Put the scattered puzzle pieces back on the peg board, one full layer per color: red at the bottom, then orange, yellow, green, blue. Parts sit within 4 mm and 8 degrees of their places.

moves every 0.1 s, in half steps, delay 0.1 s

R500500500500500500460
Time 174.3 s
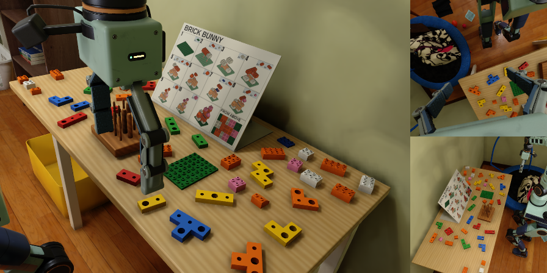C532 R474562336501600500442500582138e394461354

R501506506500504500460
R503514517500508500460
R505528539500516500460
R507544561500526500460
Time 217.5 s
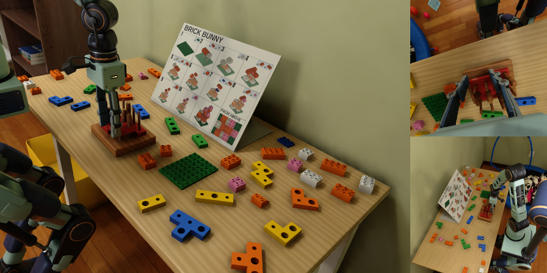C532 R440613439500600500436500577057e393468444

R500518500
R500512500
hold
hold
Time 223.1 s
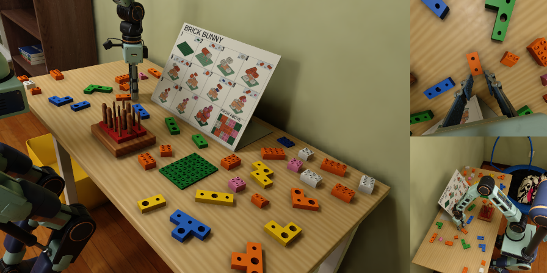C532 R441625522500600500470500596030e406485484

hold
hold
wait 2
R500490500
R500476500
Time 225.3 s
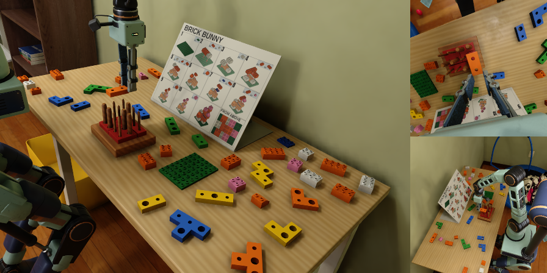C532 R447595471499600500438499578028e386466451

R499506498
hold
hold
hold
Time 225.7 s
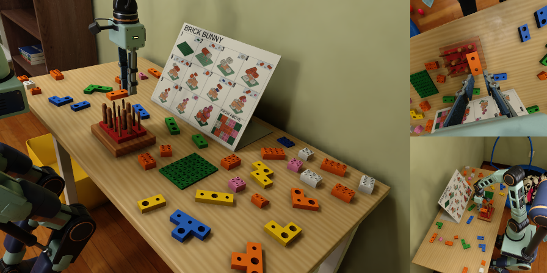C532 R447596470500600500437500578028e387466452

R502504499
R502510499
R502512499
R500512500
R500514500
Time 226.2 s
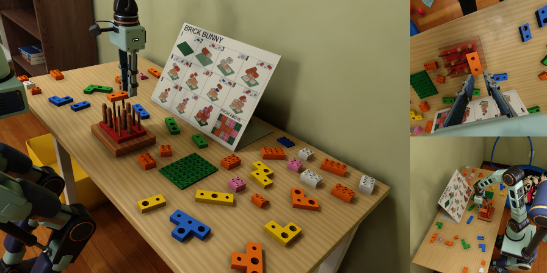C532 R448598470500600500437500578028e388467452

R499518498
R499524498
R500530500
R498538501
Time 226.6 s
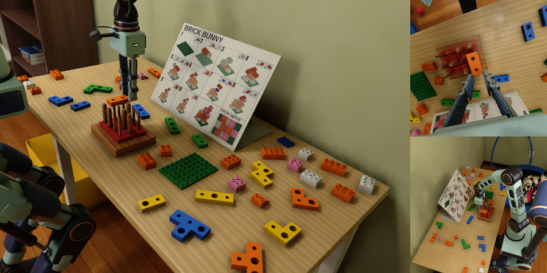C532 R448602470500600500437500578028e391468452

R500544500
R501540502
R501530502502498499500
R498520501
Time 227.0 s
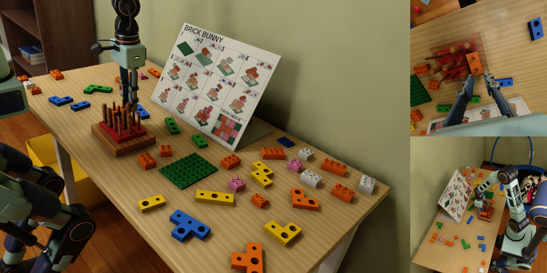C532 R448611470500600499437500578028e398471454

R497512499
R500506500
hold
hold
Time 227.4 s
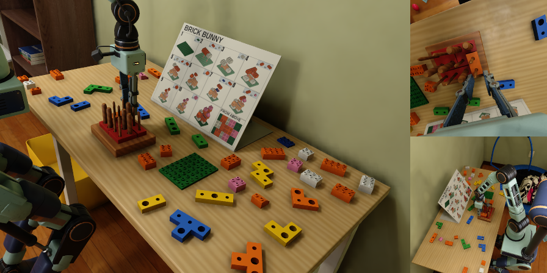C532 R448614470500600500436500577028e400472454

hold
R500500500500500500510
R500500500500500500509
hold
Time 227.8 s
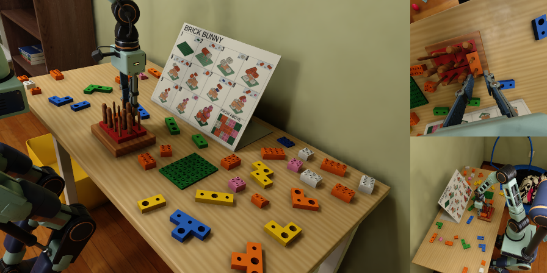C532 R448614470500600500436500577034e400472454

hold
R500496500
R500484500
R500468500
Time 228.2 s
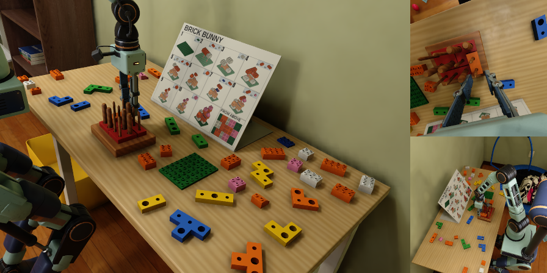C532 R448613470500600500436500577037e400472454

R500444500
R501426502500502500500
R503426510500506500500
R503444521498510501500
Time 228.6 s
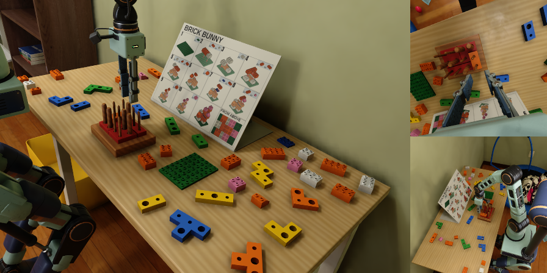C532 R448600470501600500437500578037e391468452

R507468543499518503500
R509488562500526500506
R509498574500534500500
R508500584500538500500
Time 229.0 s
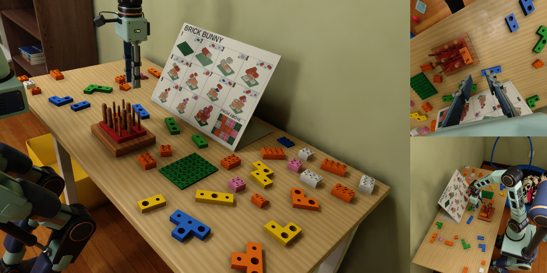C532 R449594478500600500447500585038e388467454

R510502587500538500500
R510502587500538500500e529516532
R509500585500538500500
R511500584502538499500
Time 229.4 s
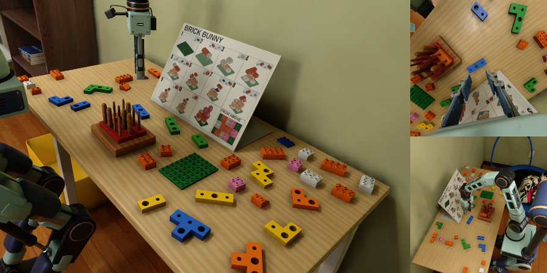C532 R451594499500600499477501597043e393470462

R510502587502538499500
R511502584500538500500
R511500584500538500500
R509502585501538497500
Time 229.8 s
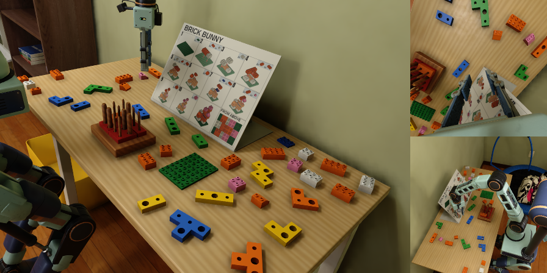C532 R453594518499600499506501600043e398474471

R511504584501538497500
R510508587502538499500
R511518584502538499500
R509528585500538500500
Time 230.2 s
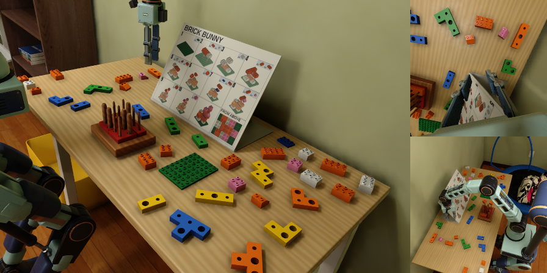C532 R456595537499600500534501594043e401481483

R509538585500538500500
R510544587501538497500
R511546584501538497500
R510546583502536499500
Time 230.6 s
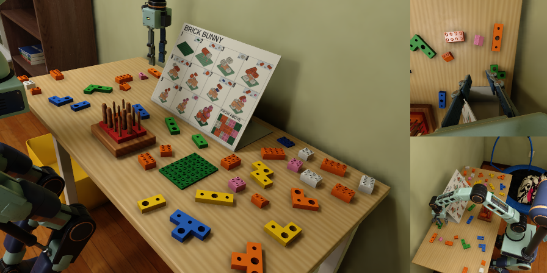C532 R458603555499600499559501581043e404493497

R511544580502536499500
R508540572501532497500
R507528550501522497500
R504516530502512499500
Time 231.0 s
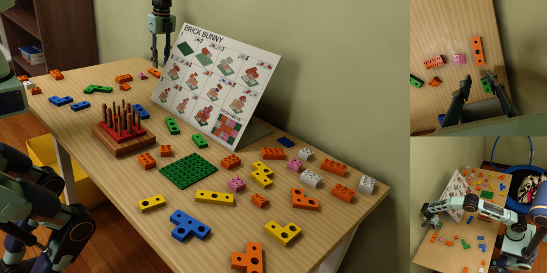C532 R459612572499600499577501564043e407509510

R504506514502506499500
R501502506
R501500502502502499500
hold
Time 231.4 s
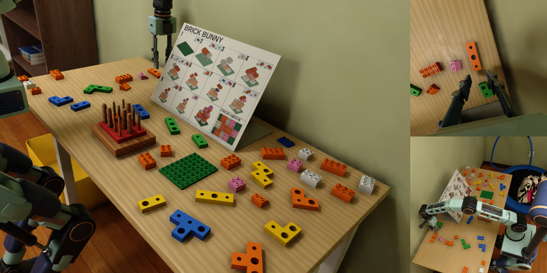C532 R460614575500600499580501560043e407514512

hold
R500500500
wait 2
R497504499500498500500
R495510499500496500500
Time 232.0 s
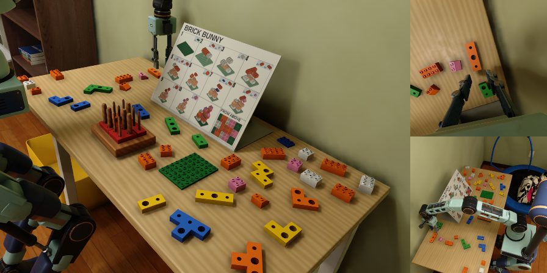C532 R460614574500600500580500560043e407513512

R496522500
R497534499
R500542500
R500540500500500500494
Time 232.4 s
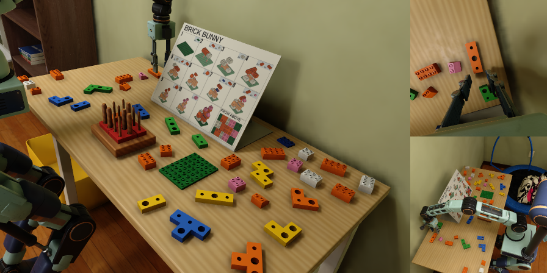C532 R459619574500600500579500561043e407515513

R500526500
R500514500
hold
hold
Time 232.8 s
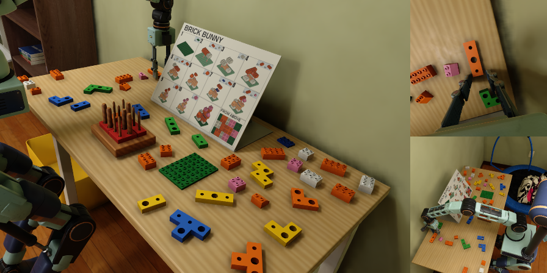C532 R459624574500600500579500561043e408518514

hold
R500500500500500500480
hold
hold
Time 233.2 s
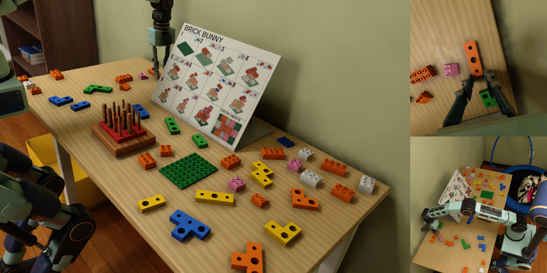C532 R459624574500600500579500561028e408518514

hold
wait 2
R500490500
R499476498
R498452492500498500500
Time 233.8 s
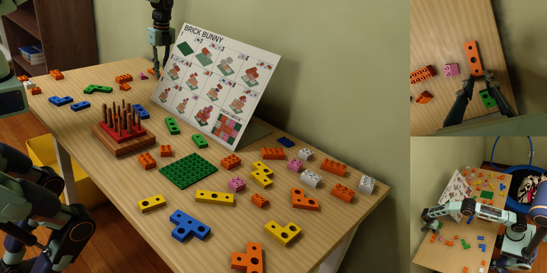C532 R459624574500600500579500561028e408518514

R497432483500494500500
R494420464500486500500
R490420445501478502500
R488422430499474503500e491418438
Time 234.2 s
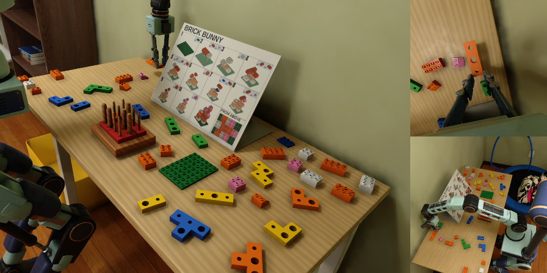C532 R458611570501600500576499565028e405507509

R490428422498470501500
R491442415498468501500
R492456409498464501500
R495474403498462501500
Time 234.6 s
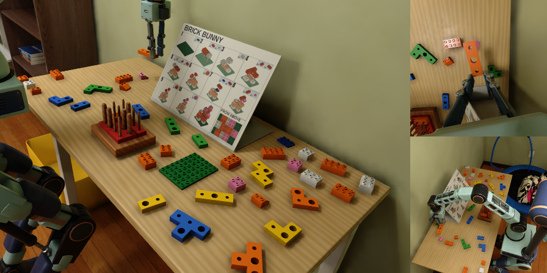C532 R456596554501600501560499580028e402489495

R497488402499462503500
R500498402499464503500
R501500404498464501500
R503500405498464501500
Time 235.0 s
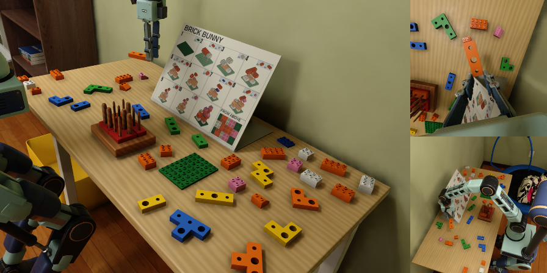C532 R456592532500600501535499594028e399479481

R505500404500464500500
R507500403500464500500
R508498404500464500500
R509500403498462501500
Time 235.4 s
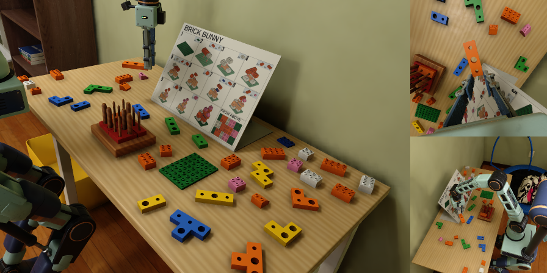C532 R456592512501600501509499600028e397473470

R509500406498464501500
R508500404498464501500
R508500402500462500500
R509500403500462500500
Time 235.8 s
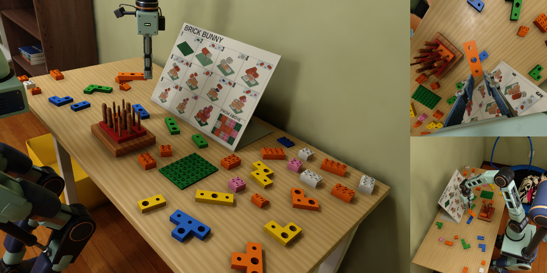C532 R458592490500600500481500598028e395470460

R509500406498464501500
R508500404498462501500
R506502405500464500500
R505510411500466500500
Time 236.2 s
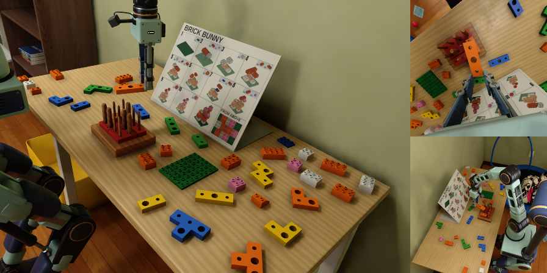C532 R460592469500600501455499589028e394469452

R503516428500472500500
R502518450498480501500
R500516472497488499500
R500510488
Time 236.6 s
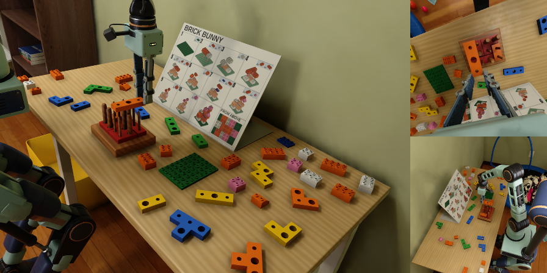C532 R461595453500600501437499578028e395469446

hold
R500502500
hold
hold
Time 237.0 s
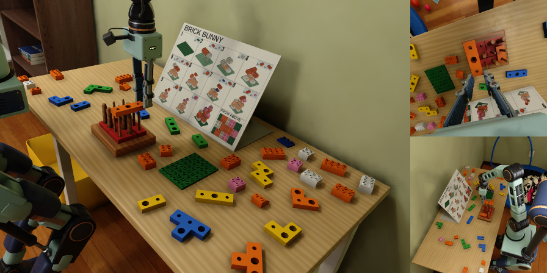C532 R461597452500600500435500576028e395469446

hold
R502502499
R502506499
R502510499
R500512500
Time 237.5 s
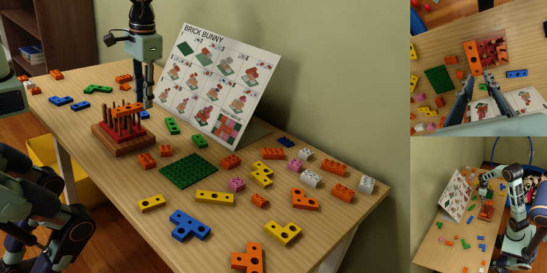C532 R461597452500600500436500576028e396470446

R500514500
R500516500
R500522500
R500530500
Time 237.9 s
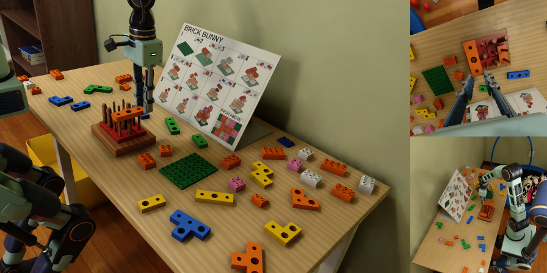C532 R461601452500600500436500576028e398471446

R500540500
R498546501
R498540501
R498532501
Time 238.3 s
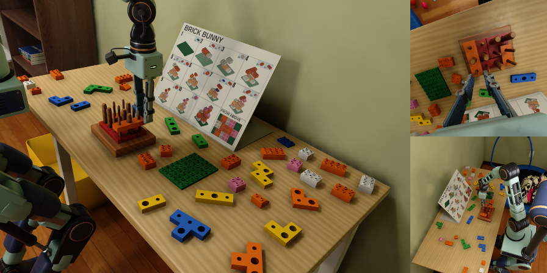C532 R461609452500600500436500576028e404474446

R500520500
R500512500
hold
hold
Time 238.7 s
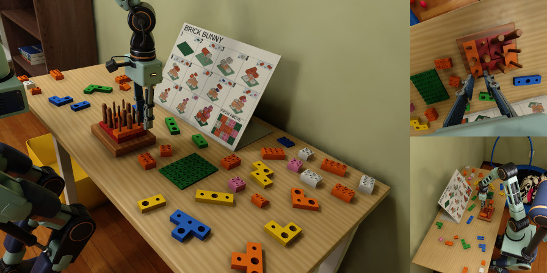C532 R461614452500600500436500576028e407476446

hold
R500500500501500502510
R500500500501500502509
hold
hold
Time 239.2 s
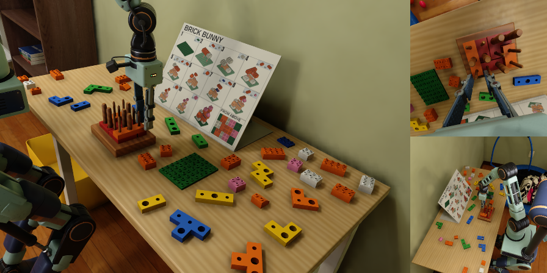C532 R461614452500600500436499576036e407476445

R500496500
R500492500
R500474500
R500452500
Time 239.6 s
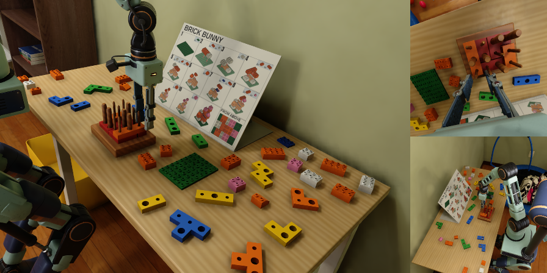C532 R461613452500600500436499576037e407476446

R500436500
R500432500
R502448499500500500500
R502466499
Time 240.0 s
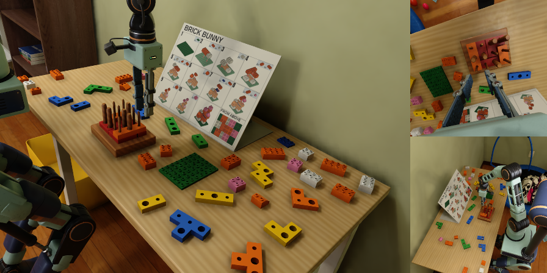C532 R461601452500600500435500576037e398471445

R500486500
hold
R500500500
hold
hold
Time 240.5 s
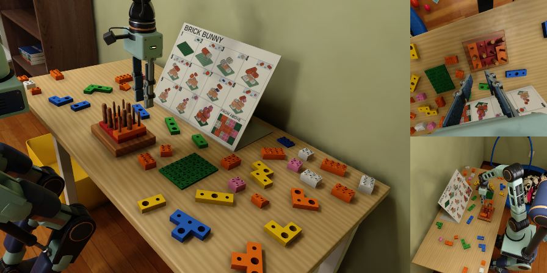C532 R461596452500600500435500576037e395469446

B500499500
B499496500
B498492500
B497488500
B496484500
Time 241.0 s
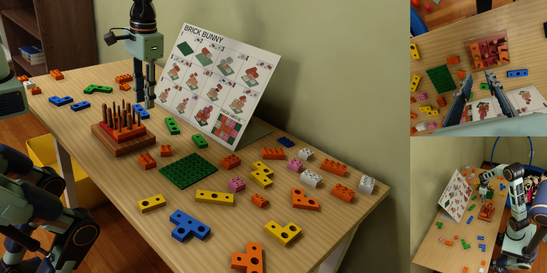C532 R462596450500600500435500576037e396469444

B495480500
B494476500
B493473500
B492470500
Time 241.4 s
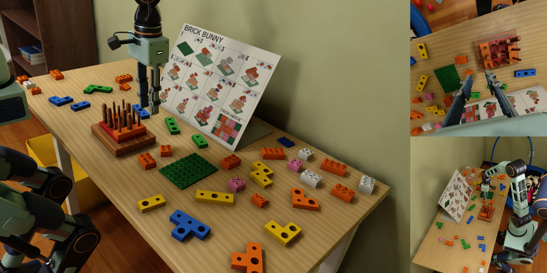C532 R467596441500600500435500576037e400469437

B492468500
B491466500
B491464500
B491463500
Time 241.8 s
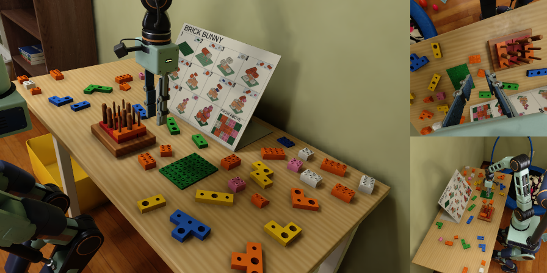C532 R474596428500600500435500576037e407469424

B490462500
B490461500
B490462500
B491462501
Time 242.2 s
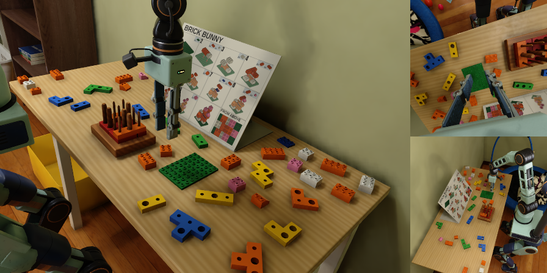C532 R481596413500600500435500576037e415469409

B491464501
B491465500
B491468500
B492470500
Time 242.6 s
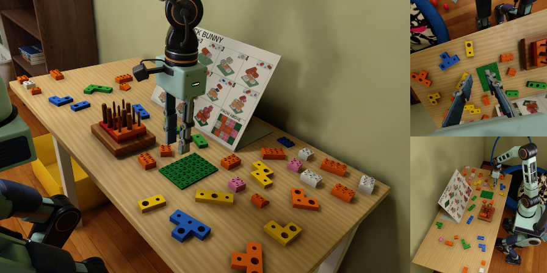C532 R489596399500600500435500576037e422469394

B493473500
B494475500
B495479500
B496483500
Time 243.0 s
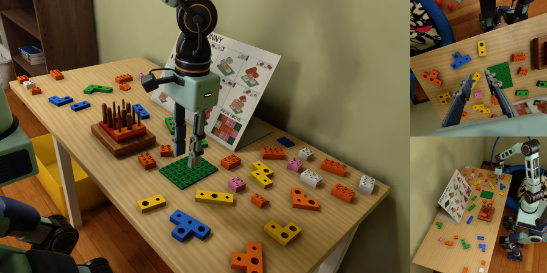C532 R494596388500600501435499576037e428469383

B497487500
B498491500
hold
hold
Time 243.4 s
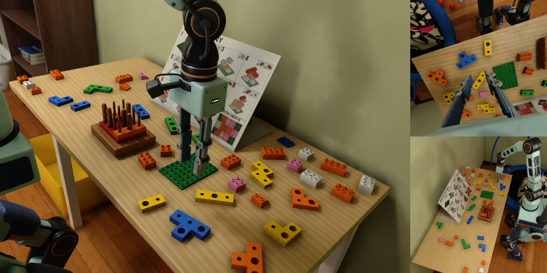C532 R497596384500600501435499576037e431469378

hold
R507500489500496500506
R516502476500488500500
R530504456500480500500
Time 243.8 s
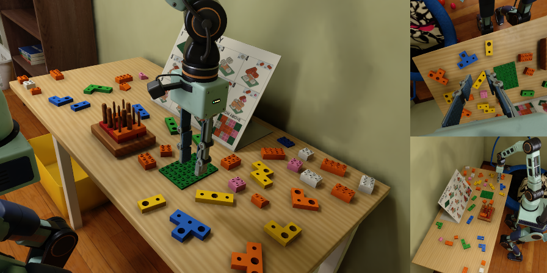C532 R498596383500600500434500575043e431469378

R543510436500472500500
R551520425500466500500
R553530421500462500500
R555534420500462500500
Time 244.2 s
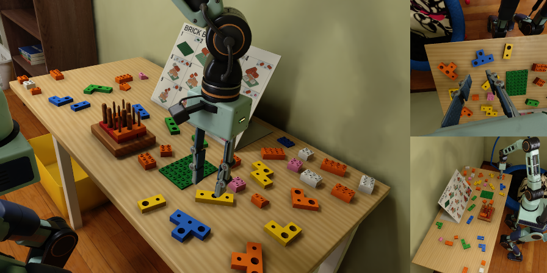C532 R507599369499600500419499558043e439473372

R555538420501462497500
R555538420501462497500
R555538420499462498500
R552536424499464498500
